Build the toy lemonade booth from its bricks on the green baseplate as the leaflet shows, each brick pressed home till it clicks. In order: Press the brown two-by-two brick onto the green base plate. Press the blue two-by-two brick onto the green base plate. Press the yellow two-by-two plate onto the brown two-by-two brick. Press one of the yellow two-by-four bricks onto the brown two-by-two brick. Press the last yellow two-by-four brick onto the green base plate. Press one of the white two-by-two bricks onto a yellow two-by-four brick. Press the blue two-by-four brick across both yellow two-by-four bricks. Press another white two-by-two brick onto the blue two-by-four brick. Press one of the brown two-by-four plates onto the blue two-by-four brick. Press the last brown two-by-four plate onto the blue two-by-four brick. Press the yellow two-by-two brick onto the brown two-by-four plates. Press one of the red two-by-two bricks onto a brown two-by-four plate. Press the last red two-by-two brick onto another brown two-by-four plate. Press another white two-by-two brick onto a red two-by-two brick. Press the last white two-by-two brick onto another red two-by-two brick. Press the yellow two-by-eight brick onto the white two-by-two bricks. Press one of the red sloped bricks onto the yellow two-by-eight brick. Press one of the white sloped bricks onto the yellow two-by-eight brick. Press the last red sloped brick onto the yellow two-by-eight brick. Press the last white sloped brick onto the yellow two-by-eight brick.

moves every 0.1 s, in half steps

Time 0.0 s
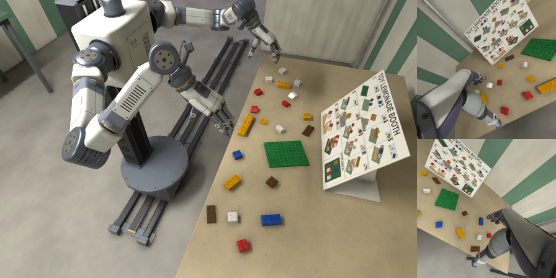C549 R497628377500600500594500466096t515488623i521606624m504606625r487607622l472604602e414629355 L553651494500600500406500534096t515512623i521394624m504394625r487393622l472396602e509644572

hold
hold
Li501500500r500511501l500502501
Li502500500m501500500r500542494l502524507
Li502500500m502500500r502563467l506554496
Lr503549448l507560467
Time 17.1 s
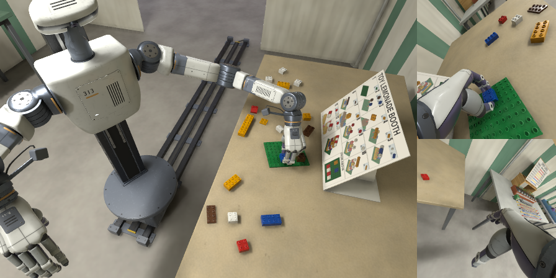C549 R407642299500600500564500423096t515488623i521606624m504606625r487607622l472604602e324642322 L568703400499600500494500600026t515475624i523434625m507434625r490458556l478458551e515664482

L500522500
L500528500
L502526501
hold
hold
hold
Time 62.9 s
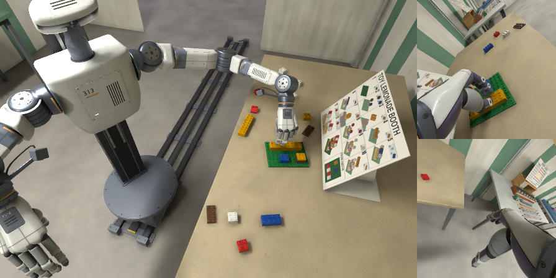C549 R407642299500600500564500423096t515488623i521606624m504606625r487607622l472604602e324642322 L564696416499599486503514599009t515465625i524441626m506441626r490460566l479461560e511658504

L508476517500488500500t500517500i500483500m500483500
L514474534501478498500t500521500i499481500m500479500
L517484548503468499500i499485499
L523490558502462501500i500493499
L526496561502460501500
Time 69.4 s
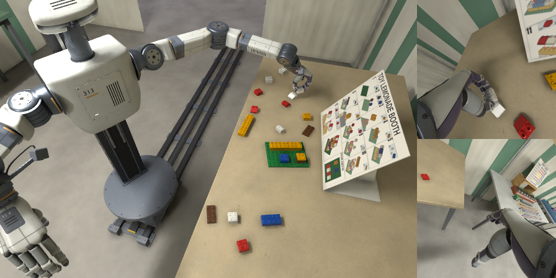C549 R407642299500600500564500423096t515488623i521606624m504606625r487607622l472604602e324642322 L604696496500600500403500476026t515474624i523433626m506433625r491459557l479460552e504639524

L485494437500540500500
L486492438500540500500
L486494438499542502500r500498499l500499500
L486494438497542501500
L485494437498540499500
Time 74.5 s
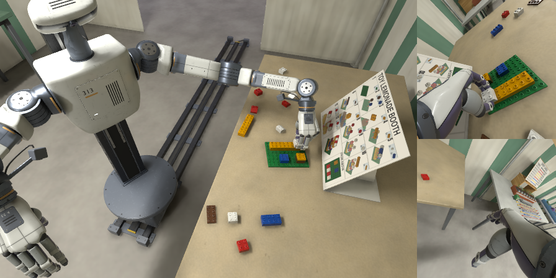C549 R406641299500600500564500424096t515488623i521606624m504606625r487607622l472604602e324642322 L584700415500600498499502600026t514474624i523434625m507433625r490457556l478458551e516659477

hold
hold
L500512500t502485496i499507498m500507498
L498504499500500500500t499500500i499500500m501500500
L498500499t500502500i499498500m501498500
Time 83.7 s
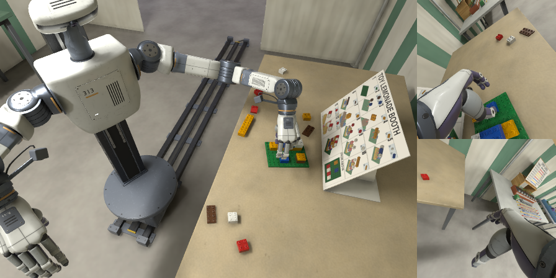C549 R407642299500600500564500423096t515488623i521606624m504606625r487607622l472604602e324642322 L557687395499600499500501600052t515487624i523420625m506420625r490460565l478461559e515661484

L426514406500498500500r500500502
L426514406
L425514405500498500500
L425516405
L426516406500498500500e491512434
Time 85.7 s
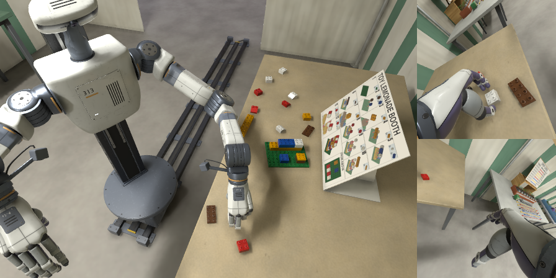C549 R407642299500600500564500423096t515488623i521606624m504606625r487607622l472604602e324642322 L513702339500600500496500600044t515483624i523425625m506424625r490460566l479461559e504671443

L500530500t500496500i500505500m500504500
L500516500t500496500i500504500m500504500
Lt500496500i500504500m500504500
Lt500496500i500504500m500504500
Lt500496500i500504500m500504500
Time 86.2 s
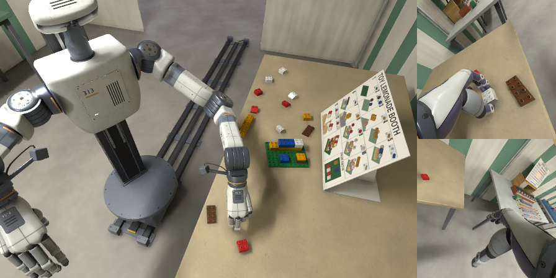C549 R407642299500600500564500423096t515488623i521606624m504606625r487607622l472604602e324642322 L513705339500600500496500600031t515477624i523431625m506431625r490460566l479461559e503673443

Lt500496500i500504500m500504500
L500498500t500501500i500502500m500504500
L502484504t501495499m500502499
L507470511t502483496i499507498m500506498r500500498l500499498
L521462534498502499500t502473492i499511497m500510496r500500497l501500497
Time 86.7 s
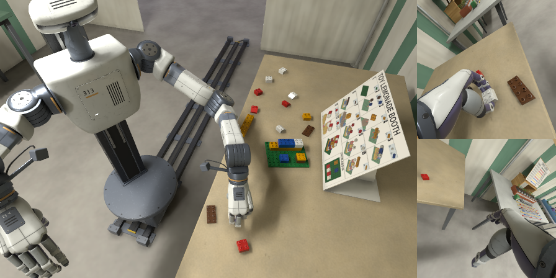C549 R407642299500600500564500423096t515488623i521606624m504606625r487607622l472604602e324642322 L514702341500600500496500600027t515475624i523433625m506433625r490460565l478461558e504672443

L534466556t502472491i499513496m499512495r500500497l501499497
L548474579499502502500t502472491i498515496m499513495r500500497l501499498
L553480589m499514495r500500497l501499498
L556484593502502501500r500500497l500500498e526488584
L556486593502504501500r500500497l500500498e523484582
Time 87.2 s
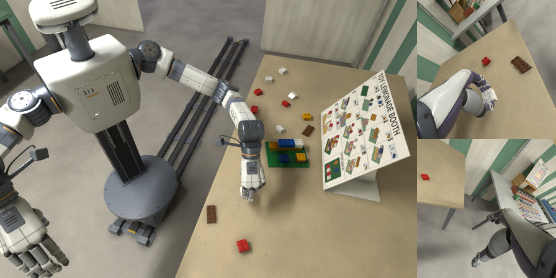C549 R407642299500600500564500424096t515488623i521606624m504606625r487607622l472604602e324642322 L526696361500600500497500600026t515474624i523434626m506433625r490460560l479460554e510670460

L556486593
L556488595r500499497l500499498
L556488593500502500500
L556488593
L556486593500502500500i499514495r499499499l500499499
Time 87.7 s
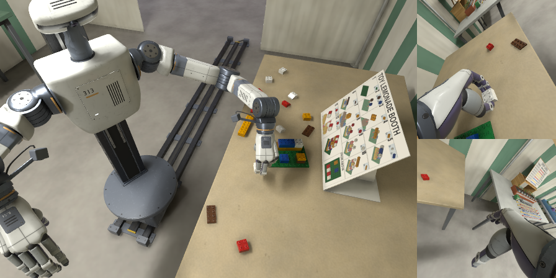C549 R407642299500600500564500424096t515488623i521606624m504606625r487607622l472604602e324642322 L540692385500600500499500600026t515474624i523434626m506433625r490459557l479459552e513666480

L558486594501502503500
L556488593501504503500
L558488594t503472490r500498499
L556492593
L555496590500502500500
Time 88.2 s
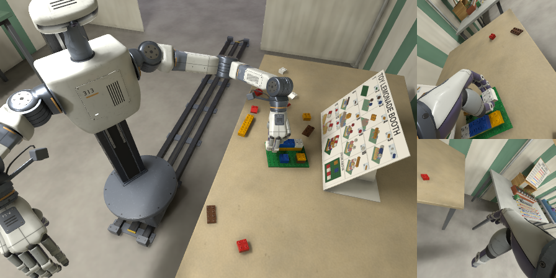C549 R407642299500600500564500424096t515488623i521606624m504606625r487607622l472604602e324642322 L554690408499600499501501600026t515474624i524434625m506433625r490457556l478458551e513661495

L542514570
L526532542
L511536516
L504528505
L500514500
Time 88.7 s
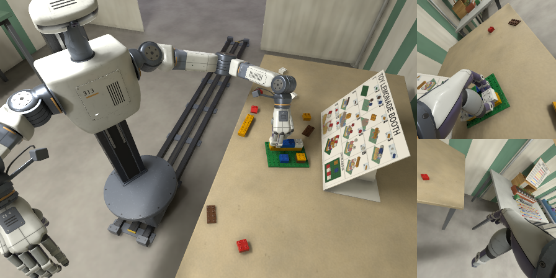C549 R407642299500600500564500423096t515488623i521606624m504606625r487607622l472604602e324642322 L559696416499600499502501600026t515474624i524434625m506433625r490457556l478458551e511661501

hold
hold
L503504499
L505508499501498498500
L505510499
L503508499
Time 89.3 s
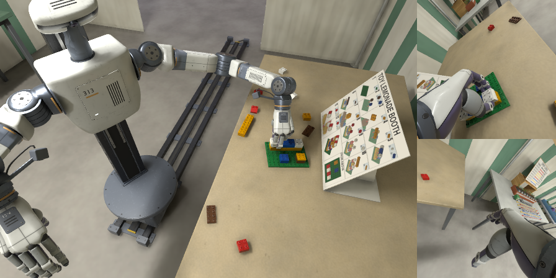C549 R407642299500600500564500423096t515488623i521606624m504606625r487607622l472604602e324642322 L560697416500600500501500600026t515474624i524434625m506433625r490457556l478458551e511662500

L502506501
L502508501
L500512500
L500516500
L500524500e498502503
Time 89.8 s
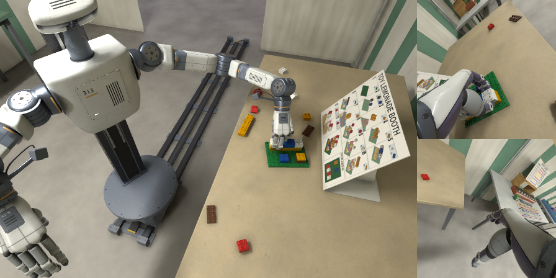C549 R407641299500600500564500424096t515488623i521606624m504606625r487607622l472604602e324642322 L560698416500600499501501600026t515474624i524434625m506433625r490457556l478458551e511662500

L500528500e498502503
L500524500
hold
hold
L500512500t503478494i498510498m500509497
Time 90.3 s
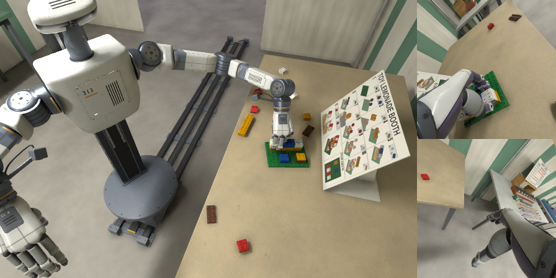C549 R406642299500600500564500424096t515488623i521606624m504606625r487607622l472604602e324642322 L560699416501600499501501600026t515475624i524434625m506434625r490457556l478458551e511662501

L498504499500500500500t501492498i499503499m500503499
L498500499t500501500i500499500m500499500
L498496499t500503500i501497500m500497500
L498482499t500504500i501495500m500495500
L500468500t500507500i500491500m500491500r500502504l501502502
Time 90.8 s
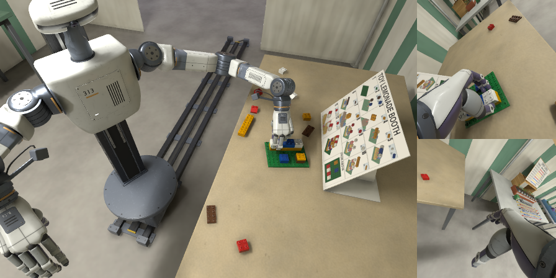C549 R407642299500600500564500423096t515488623i521606624m504606625r487607622l472604602e324642322 L560697415501600499501501600035t514479624i524429625m506429625r490457556l478458551e511661501

L500456500i500493500m500493500r500501503l500501503
L500456500t501503500r500502506l500502506
L500470500t501500500r500500504
Lr500500504l500500502
L500498500r500500502l501500502
Lr500500502
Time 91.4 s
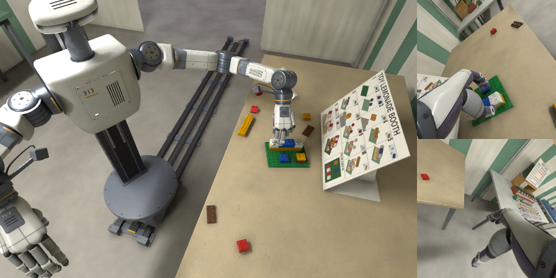C549 R407642299500600500564500424096t515488623i521606624m504606625r487607622l472604602e324642322 L560690415501600499501501600044t515483624i524424625m506423625r490459564l479461558e512659501

Lr500500502l501501502
Lt500501501i500498501m500501500
Lt500507502i498491502m499510497l500500501
Lt500517501i495481501m499527478
Lt500523499i493478499m499528463r500501500
Lt500521497i496482497m499518461r500501501
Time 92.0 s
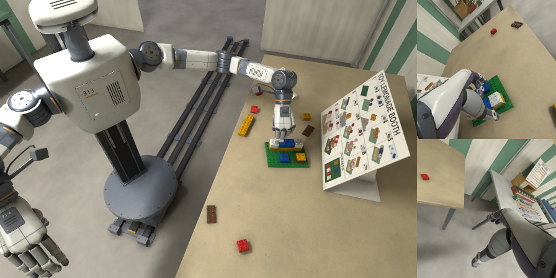C549 R407642299500600500564500423096t515488623i521606624m504606625r487607622l472604602e324642322 L560690415501600499501501600062t515504625i519401626m505453594r490459566l479461560e512659501

Li498490497m500505476
Li497496498m501503491
Lm501501494
hold
hold
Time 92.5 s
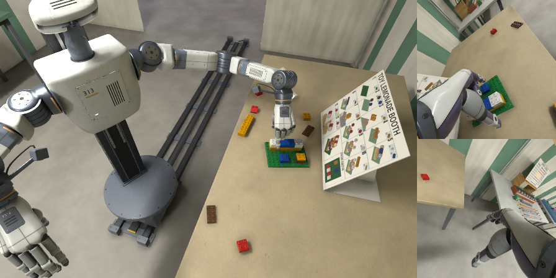C549 R407642299500600500564500423096t515488623i521606624m504606625r487607622l472604602e324642322 L560690415501600499501501600070t515512623i515399625m506456574r490460566l479461560e512659501

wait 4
L509490505500496500500t500485501i500510500
L520480510500490500500t500483499i500511500
L535484519500482500500t500486496i500510498
L549498527502472501500t500490491i500511487
L557510533500466500500t501489485i501512483
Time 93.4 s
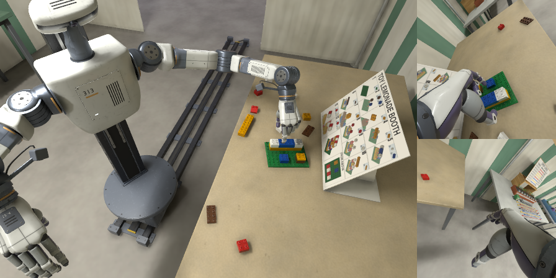C549 R407642299500600500564500423096t515488623i521606624m504606625r487607622l472604602e324642322 L566688419500600500489501599042t515492619i515415621m506456574r490460566l479461560e512657501

L562516533500464500500t500495491i501509486
L561520535500464500500t500495492i500502494
L561522535500464500500t499498498i499500500
L559522534500464500500t501491497i501506498m500500498r500500498l500500498
L562524533500464500500t500499500i501503499m500501500r500500499l500500499
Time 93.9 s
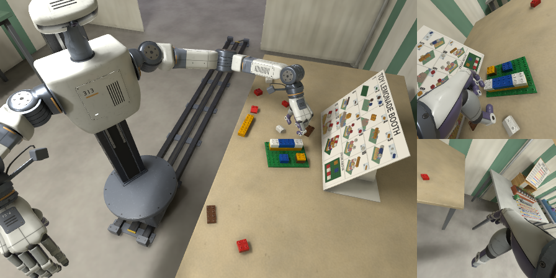C549 R407642299500600500564500424096t515488623i521606624m504606625r487607622l472604602e324642322 L581692427500600499459501591027t516482607i516424608m506456574r490460566l479461559e512657502

L562524533503464499500t501493498i501507498m500500498r500500498l500500498
L560524532501464498500t500502500i499497501m500500501r500500501l500500501
L560522532501464498500i499496501
L557524533500464500500t500504500
L551524529500468500500
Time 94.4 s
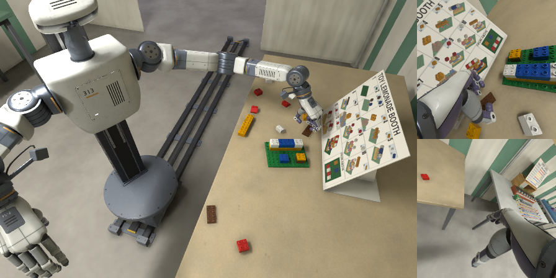C549 R407642299500600500564500423096t515488623i521606624m504606625r487607622l472604602e324642322 L597698436499600500433500574027t516482607i516424608m506457574r490460566l478461559e513658498

L540522522500474500500
L527520514501482498500
L516516508501488498500
hold
hold
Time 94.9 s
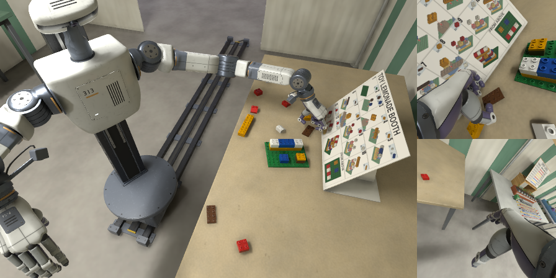C549 R407642299500600500564500423096t515488623i521606624m504606625r487607622l472604602e324642322 L603703439500600500423500563027t516483607i516424608m506457574r490460566l478461559e514659494

L500500500
hold
hold
L502518501
L502534501
L500540500e498508499
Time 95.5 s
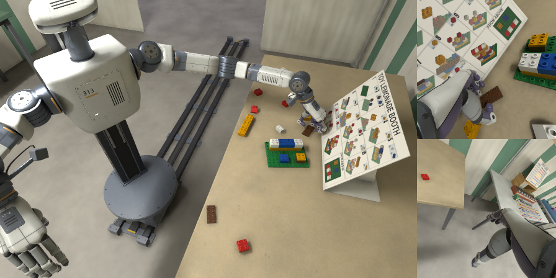C549 R407642299500600500564500423096t515488623i521606624m504606625r487607622l472604602e324642322 L603707439500600500423500563027t516483607i516424608m506457574r490460566l478461559e514660494

L500534500
L499524502
L498516499
L500508500
hold
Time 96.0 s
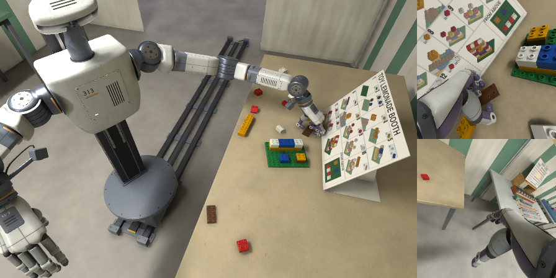C549 R407642299500600500564500424096t515488623i521606624m504606625r487607622l472604602e324642322 L603711439500600500423500563027t516482606i516424607m506457574r490460566l478461559e513662494

hold
Lt500495500i500505500
hold
hold
L498504499i501504501
Li501504501
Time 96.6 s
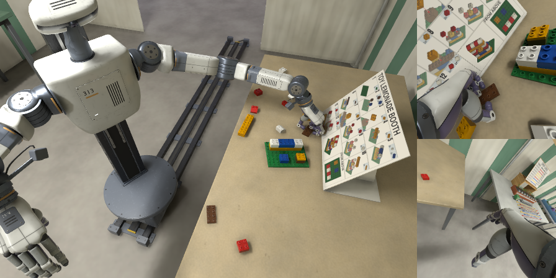C549 R407642299500600500564500423096t515488623i521606624m504606625r487607622l472604602e324642322 L603711439500600500423500563020t516478606i517429607m506457574r490460566l478461559e513662494

Lt501499500i501504501
Lt501497500i500505500
Lt501496500i500505500
Lt500499500i500501500
Lt500496499i501504499m500500498r500500498l501500499
Lt500493497i501507497m500500497r500500497l501500497
Lt500492497i501508497m500500497r500500497
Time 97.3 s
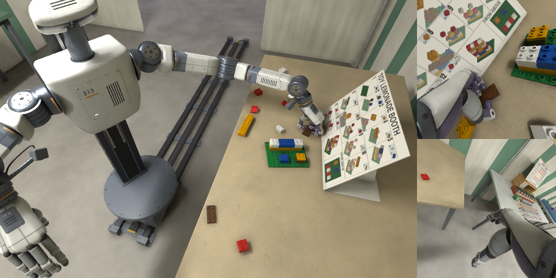C549 R407642299500600500564500423096t515488623i521606624m504606625r487607622l472604602e324642322 L603711439500600500423500563016t517475606i518433607m506457572r490460564l479461558e513662494

Lt501490497i502510496m500500497r500500497l501500497
Lm500500497r500500497
Lm500500497r500500497l501499498
Lt500491497i501510496m500500497r500500497l500500498
hold
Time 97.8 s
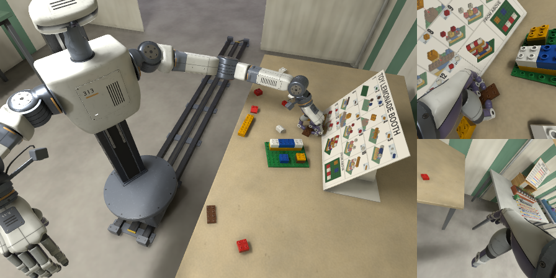C549 R407642299500600500564500423096t515488623i521606624m504606625r487607622l472604602e324642322 L603711439500600500423500563015t517475607i518433607m506456567r490460559l479461554e513662494

Lm500500497r500499497l500500498
hold
L500498500
L500490500m500499498r499499499l500499499
L501474498
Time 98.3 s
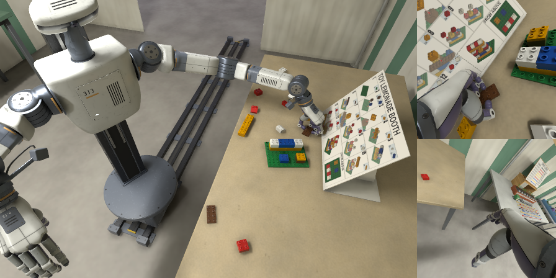C549 R407642299500600500564500424096t515488623i521606624m504606625r487607622l472604602e324642322 L603710439500600500423500563016t517475607i517433607m506456563r490459557l479460552e513661494

L498460496500502500500
L491456492500512500500r500498499l500499499
L485460486499524502500
L480464476499534502500
L472470469498540503500
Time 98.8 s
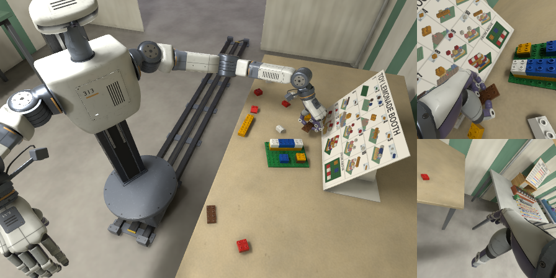C549 R407642299500600500564500423096t515488623i521606624m504606625r487607622l472604602e324642322 L600700436499600500435500576016t517475607i517433607m506455563r490457556l478459551e514658494

L468474464498542503500
L465480462498540503500
L464484459501540503500
L463488461501540503500
L463490461500540504500
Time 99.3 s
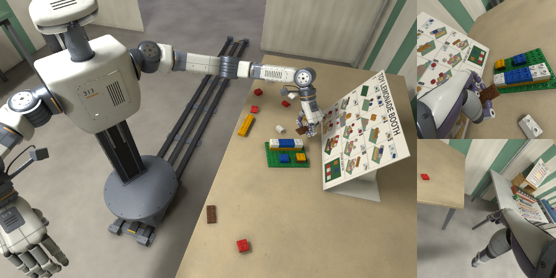C549 R407642299500600500564500423096t515488623i521606624m504606625r487607622l472604602e324642322 L591695426497600500465499594016t517475607i517433607m506455563r490457556l478459551e516658488

L461492460500540504500
L462492458500542504500
L464494459501540503500
L468498464501534503500
L474504473501528503500
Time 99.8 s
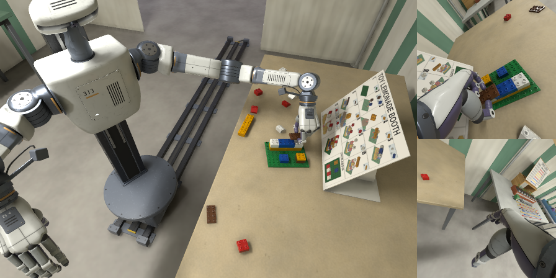C549 R407642299500600500564500423096t515488623i521606624m504606625r487607622l472604602e324642322 L582694417494600502498498600016t517475607i517433607m506455563r490457556l478459551e517657479

L484512483499516502500
L493516493499508502500
hold
L500504500500500500500
hold
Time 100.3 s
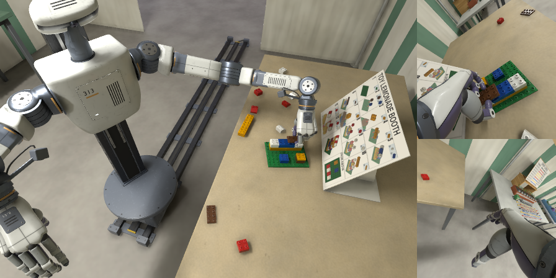C549 R407642299500600500564500424096t515488623i521606624m504606625r487607622l472604602e324642322 L580697415494600502503499600016t517475607i517433607m506455563r490457556l478459551e517657476

hold
L500504500501500498500
L500508500504500498500
L499508502
L499506502
L502506501
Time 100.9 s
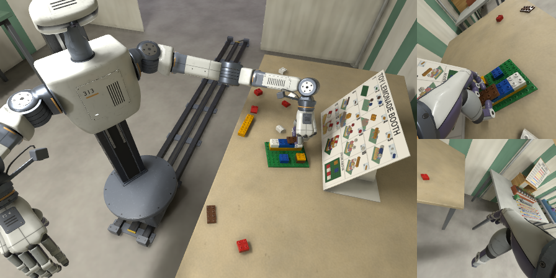C549 R407642299500600500564500423096t515488623i521606624m504606625r487607622l472604602e324642322 L580698415495600503503497600016t517475607i517433607m506455563r490457556l478459551e517658476

L500508500
L500510500
L500510500
hold
hold
